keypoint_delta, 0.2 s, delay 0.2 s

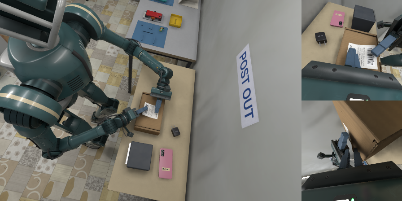R 69 774 327, 79 24 57, -33 94 6, 13. L 139 781 325, -15 57 -81, -98 1 19, 0. Base. Camera 862, 12 89 44, 99 -13 0

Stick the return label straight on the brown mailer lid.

R471484466502475508484524509 L500502500495502501504502499 B500500500
